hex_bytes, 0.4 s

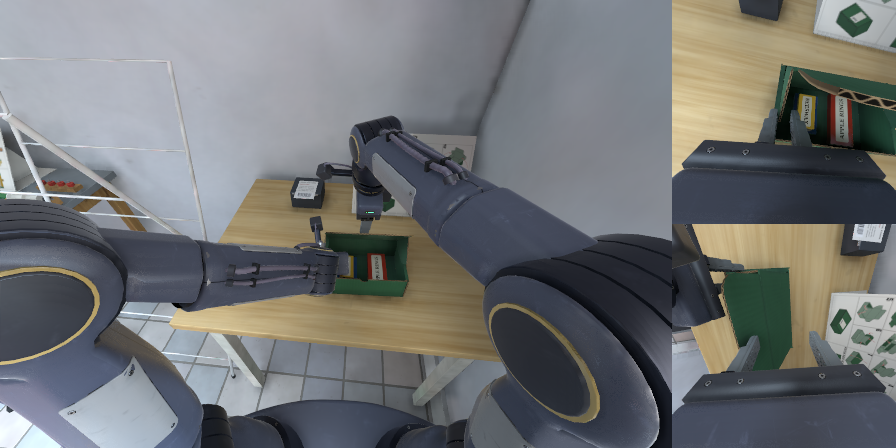R 66 377 435, 1 94 34, 4 -34 94, 72. L -25 508 401, 3 73 68, 100 -5 1, 18. Base. Camera 1430, 0 69 73, 100 0 0

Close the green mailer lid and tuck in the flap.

8008008008008008005817C374266D6AC6247A9E14800800800
